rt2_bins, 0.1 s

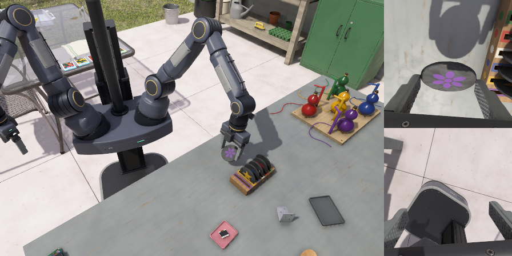R 171 -415 934, 0 0 -100, -77 -64 0, 110. L 436 389 879, 5 -14 -99, 94 35 0, 74. Base. Camera 1042 9 1663, -69 24 -68, 33 94 0

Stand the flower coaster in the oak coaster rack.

0 128 128 128 128 128 128 0 134 127 135 142 133 128 105 128 128 128
